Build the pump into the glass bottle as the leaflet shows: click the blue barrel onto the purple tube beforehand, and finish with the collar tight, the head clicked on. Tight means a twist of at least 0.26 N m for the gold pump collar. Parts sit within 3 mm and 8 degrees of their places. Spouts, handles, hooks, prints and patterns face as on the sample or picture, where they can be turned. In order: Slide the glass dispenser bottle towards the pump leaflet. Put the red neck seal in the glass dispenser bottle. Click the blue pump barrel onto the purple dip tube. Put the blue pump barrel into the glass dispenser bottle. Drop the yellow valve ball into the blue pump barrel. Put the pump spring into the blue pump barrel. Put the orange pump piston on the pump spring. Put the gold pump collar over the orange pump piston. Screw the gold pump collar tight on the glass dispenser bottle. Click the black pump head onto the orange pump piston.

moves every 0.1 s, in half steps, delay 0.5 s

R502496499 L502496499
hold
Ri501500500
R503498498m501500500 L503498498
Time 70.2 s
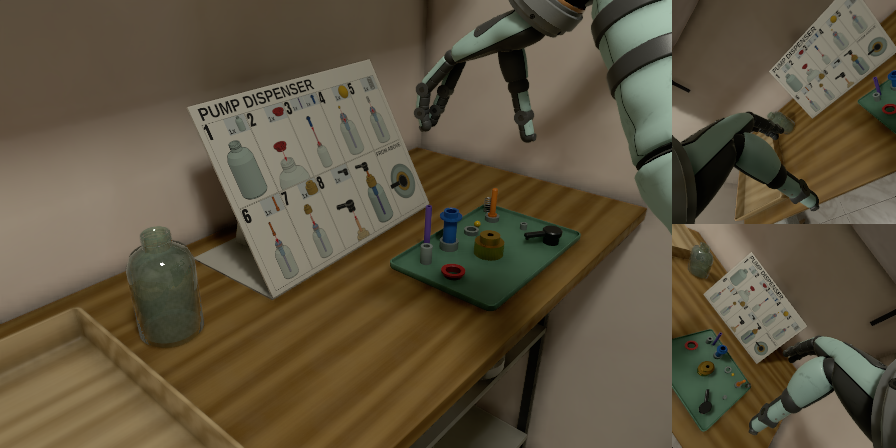C527 R597532480500600500415500552080t513490603i520589604m505590605e669537487 L535543387500600500585500448081t513510603i518411604m503410605e569548320

Ri502500500m502500500
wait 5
Lt500501500i500498500
Lt500507497i500492496m500495498
Lt500513493i500486493m500489494
Lt499517489i500482488m500482489
Lt499514489i500485489m500487490
Lt499509492i500490492m500491493
Lt499505495i500493493m500494494
Lt501502498i500495495
Lt501501499i500496496m500497498
Li500497495 B501501500
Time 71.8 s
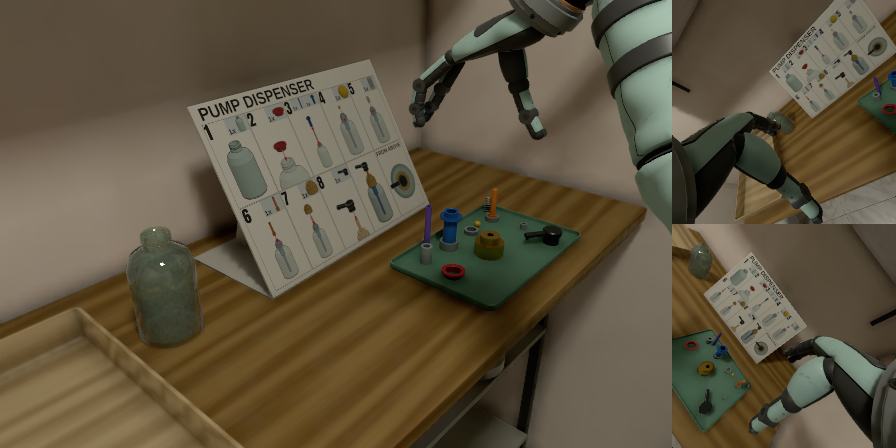C527 R597532480500600500415500552080t513490603i520589604m505590605e669537487 L535543387500600500585500448081t512524596i518397597m503397598e569548320

B506505497
Li500497496 B515512493
L494500497i500500499 B525519489
B534526485
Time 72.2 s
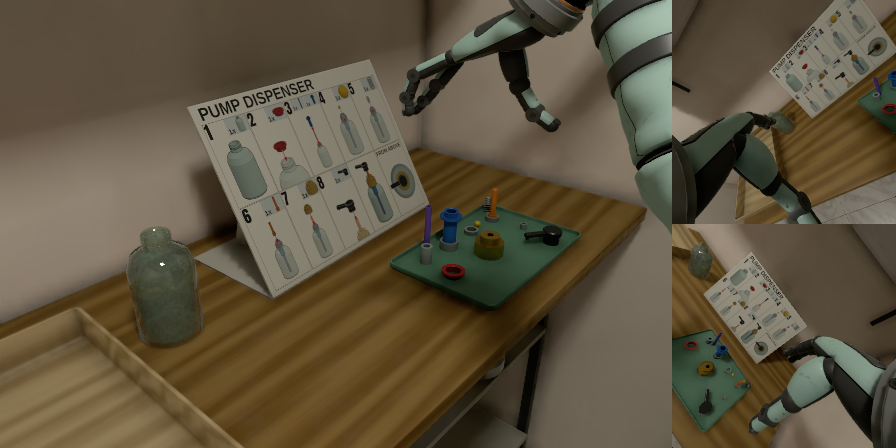C527 R597532480500600500415500552080t513490603i520589604m505590605e669537487 L535543387500600500585500448081t512531590i517392593m503390591e569548320

B541532482
B545535480
B548537479
B548537479
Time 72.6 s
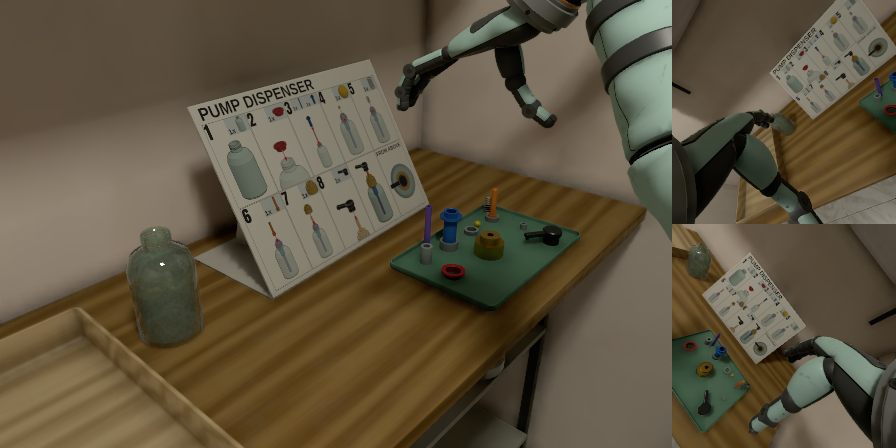C527 R596531481500600500415500553080t513490603i520589604m505590605e666537486 L533542388499600500585500447081t513531589i518389589m503389591e564548321

B546536479
B542532481
B536527484
B527522488
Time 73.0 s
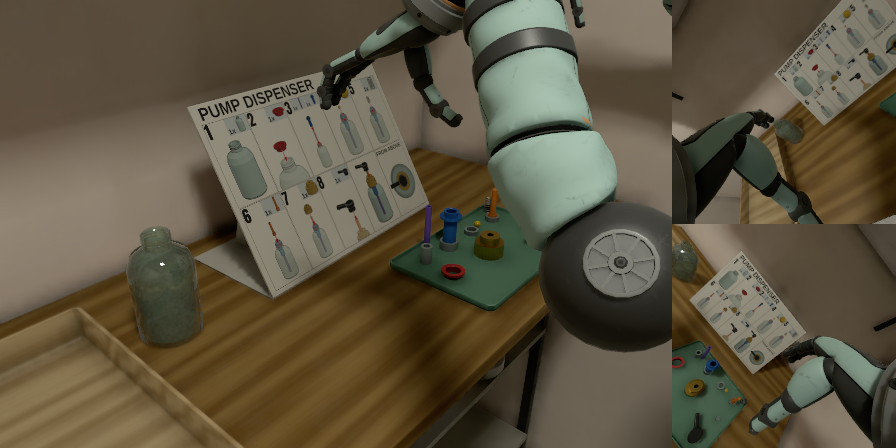C527 R578532482500600500418500557080t513490603i520589604m505590605e650537484 L511543393500600500582500443081t513531589i517390590m503389591e540548325

B518515492
hold
hold
hold
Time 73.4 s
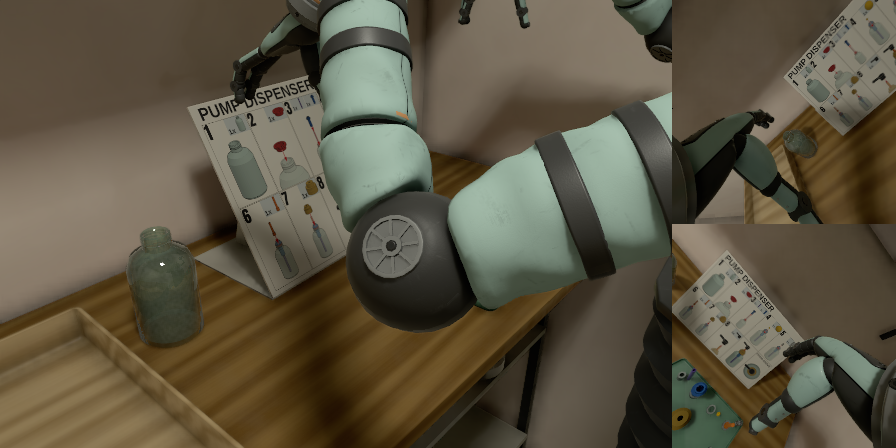C527 R558532486501600500422500563080t513490603i520589604m505590605e630537483 L484544401500600500578500437081t513531589i517390590m503389591e507548332

hold
hold
hold
hold
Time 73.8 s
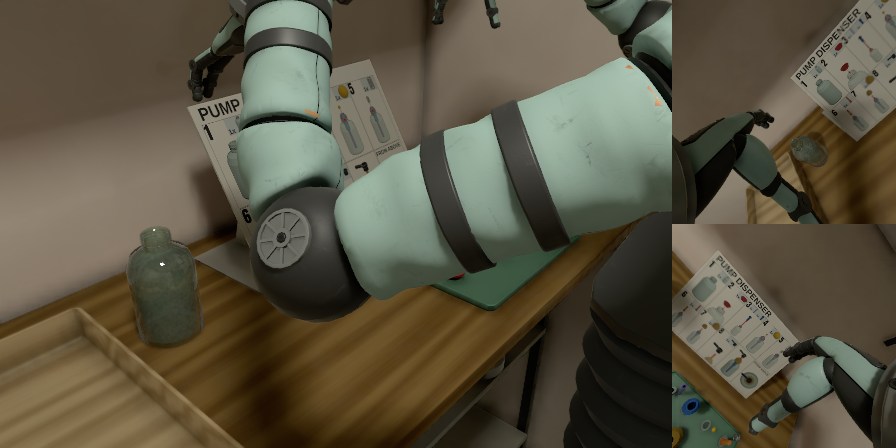C527 R552532487501600500423501564080t513490603i520589604m505590605e626537483 L476544404500600500577500436081t513531589i517390590m503389591e500548333

hold
hold
hold
R502508495500498500500t500501500i500496501m500498500e502506499 L501502497504498500500t500499501i500503502m500503502
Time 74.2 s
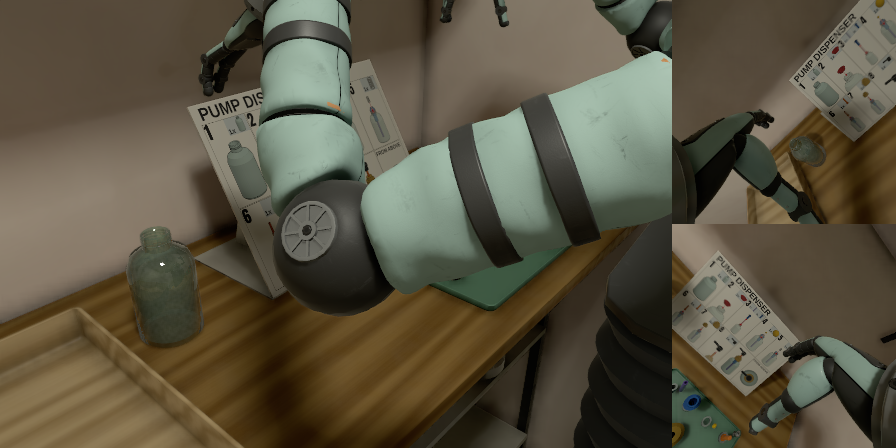C527 R554532487500600500423500564080t513490603i520589604m505590605e625537482 L478543404500600500577500436081t513531589i517390590m503389591e501548334

R493524492500494500500t500507501i500490501m500493500e507514496 L492512498508494498500t500498502m500502501
R487546484500488500500t500512501i500486501m500488500 L485524497516490496500t500490507i500508505m500505502
R483568478500484500500t500515501i500488500m500488500 L479534496524486494500t500498502i500501501m500501501
R483582473500482500500t500513500i500489500m500488500 L476542493528484493500t500491505i500506503m500504502
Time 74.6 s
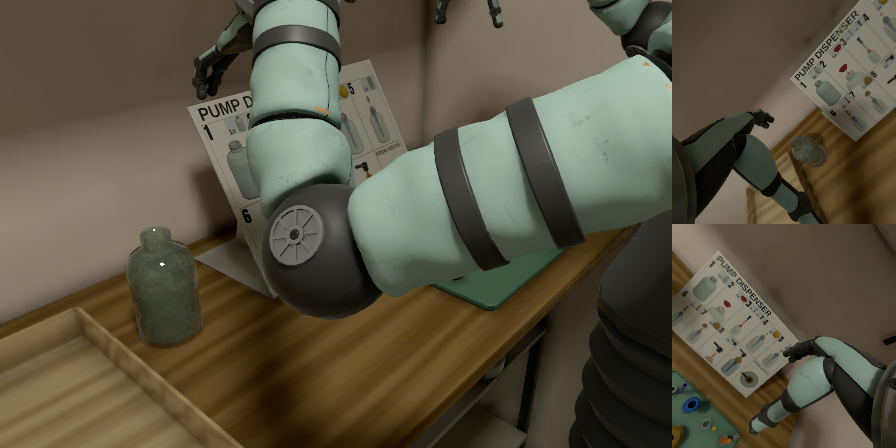C527 R553532487500600500423500564080t513490603i520589604m505590605e625537483 L478543404500600500576500436081t513531589i517390590m503389591e501548334

R482590471501480502500t500512500i500489500m500488500 L473544492529482495500t500503498i500498499m500500501
R482592471501478502500t500513500i500489500m500488500e504576450 L475546491529482495500t500498501i500503502m500502501
R482592471500478500500t500513500i500489500m500488500e507566450 L476548493531482494500t500505497i500497498m500499500
R480594472500480500500t500511500i500495500m500489500 L474548494531480494500
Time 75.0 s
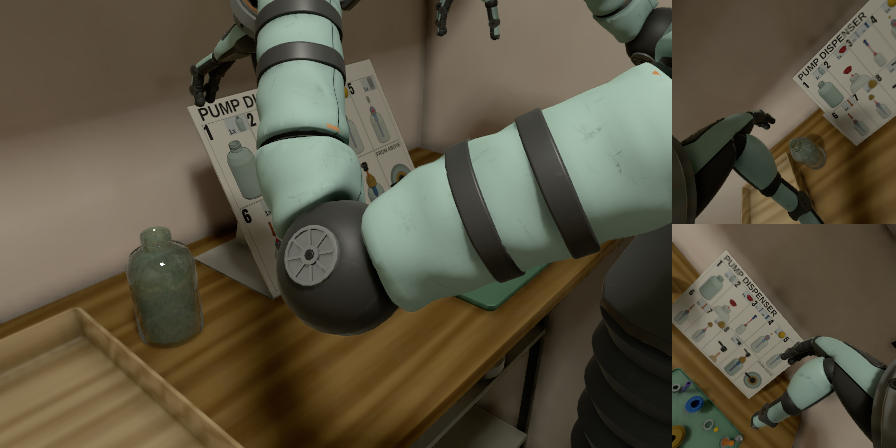C527 R551540485500600500419500559068t513498604i520577606m505581605e626545479 L475548404502600509580504440081t513526593i517395593m503392593e505555331

R480594472500480500500t500503500i500494500m500495500 L472546495531480494500
R480592472501478502500t500503500m500495500 L475546496531482494500
R481590474501478502500t501508498i500494499m500496499 L475548496531482494500
R484584475500480500500t500501500i500499500m500498500 L475548496531482494500
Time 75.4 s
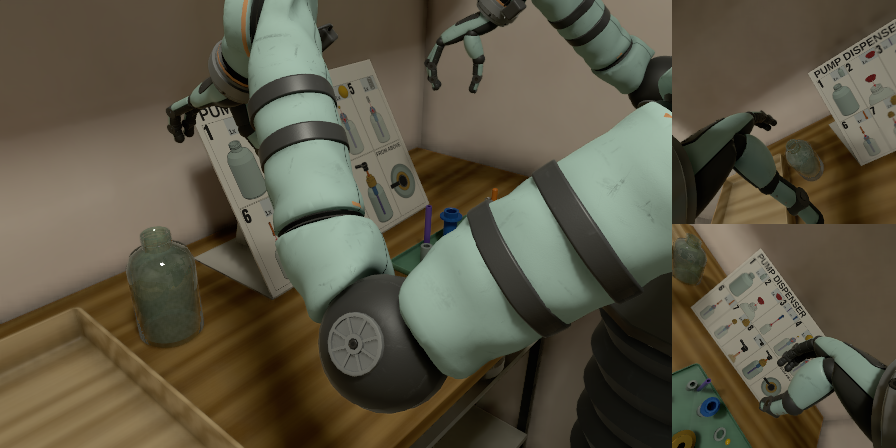C527 R547558480500600500412500547043t513511605i520566606m505568605e627558471 L470557404505596529587510452081t513525594i517396594m503393594e510563326

R485574477498484501500t500501500 L476548495531482494500
R488554484499488503500t499498500 L476548495531480494500
R495530491501492502500t500499500 L475548496531480494500
R500512496 L476548498531482494500
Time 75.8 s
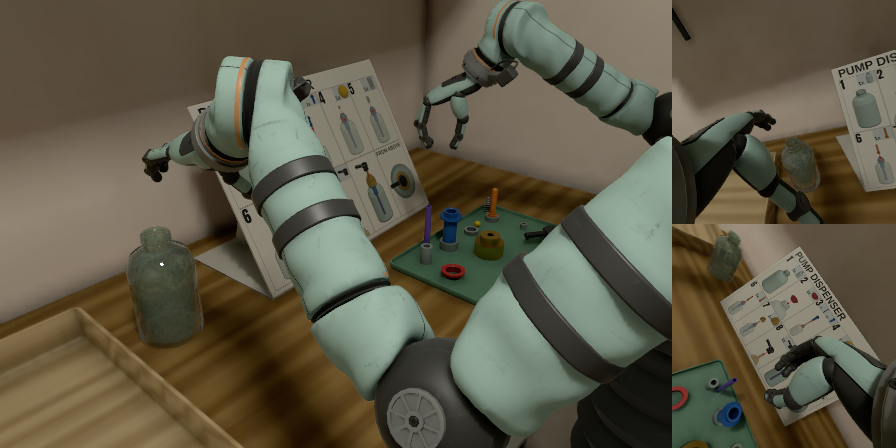C527 R542582473500600500405500530025t513520605i520557606m505558605e631570461 L463569404503584554594516470081t513528592i517394592m503393594e522574320

L476548498531482494500
L475546496531480494500
L476548498531480494500
L476548498531482494500
